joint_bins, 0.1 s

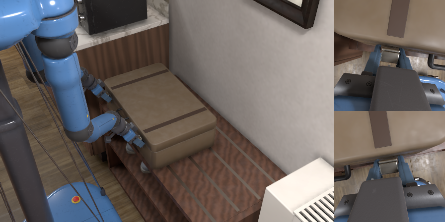R joints -45 -3 64 -35 -43 68, 397 -18 127, 54 -1 -84, -1 -100 0, 36. L joints 36 -8 70 30 -39 -57, 402 363 128, 54 0 -84, -1 -100 0, 36. Torso joints 759. Camera -151 -1255 1451, 38 66 -65, 87 -50 -1

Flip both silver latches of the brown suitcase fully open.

124 128 124 112 130 146 68 132 127 124 146 133 109 68 128
